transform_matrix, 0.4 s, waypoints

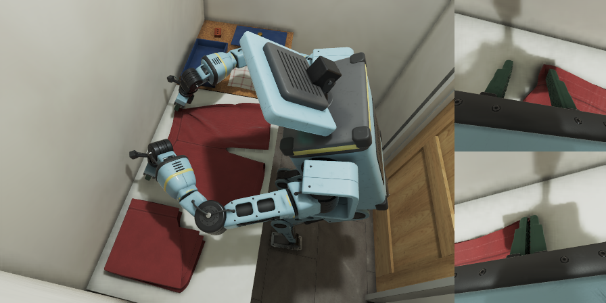R 693 -183 23, 44 7 -90, -1 -100 -8, 3. L 696 173 28, 40 0 -92, -1 -100 -1, 52. Base. Camera 279 635 1059, 10 -51 -85, -98 -21 0
right matrix: 0.900 -0.006 0.437 0.693 -0.038 -0.997 0.065 -0.183 0.435 -0.075 -0.897 0.023; gripper: 0.003
left matrix: 0.916 -0.012 0.401 0.696 -0.014 -1.000 0.002 0.173 0.401 -0.008 -0.916 0.028; gripper: 0.052
base: 0.000 0.000 0.000

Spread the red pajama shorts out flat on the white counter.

right matrix: 0.900 -0.006 0.437 0.693 -0.038 -0.997 0.064 -0.183 0.435 -0.075 -0.897 0.022; gripper: 0.001
left matrix: 0.915 -0.011 0.404 0.688 -0.009 -1.000 -0.007 0.183 0.404 0.003 -0.915 0.048; gripper: 0.043
